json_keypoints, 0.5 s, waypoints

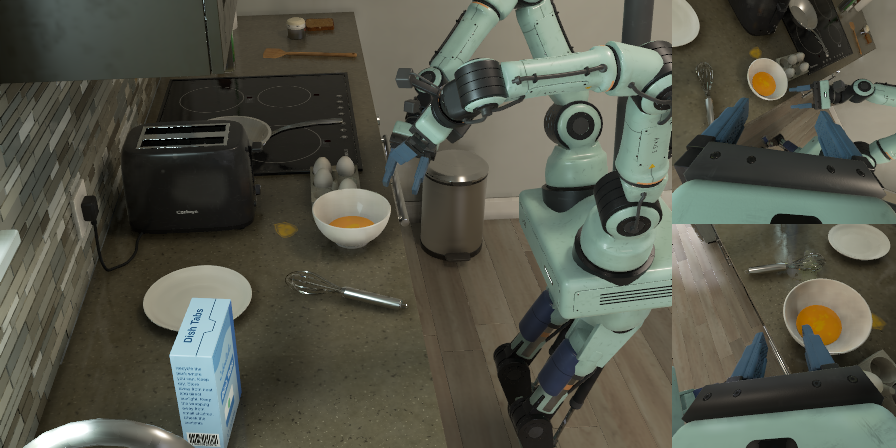R 372 20 107, 37 68 -63, 92 -36 15, 50. L 373 209 307, 31 -68 -67, -61 -68 40, 94. Camera 556 1459 924, -3 -85 -53, -100 5 -2
{"right": {"points": [327.7, -61.6, 182.6, 339.3, 32.8, 101.5, 404.0, 7.7, 111.7]}, "left": {"points": [335.0, 289.6, 387.2, 337.8, 169.8, 330.1, 407.5, 247.5, 284.3]}}

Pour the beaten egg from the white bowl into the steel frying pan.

{"right": {"points": [336.7, -45.2, 169.3, 348.6, 48.8, 87.8, 413.2, 23.8, 98.4]}, "left": {"points": [334.9, 289.6, 387.4, 337.6, 169.6, 330.2, 407.4, 247.3, 284.4]}}
